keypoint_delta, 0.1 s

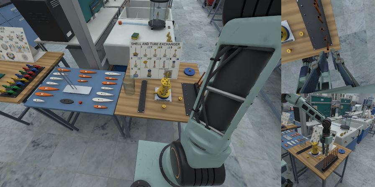R 439 476 336, 0 100 0, 99 0 -11, 22. Base. Camera 704, 0 81 59, 100 0 0

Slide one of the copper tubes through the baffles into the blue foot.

R500510500500499500500499500
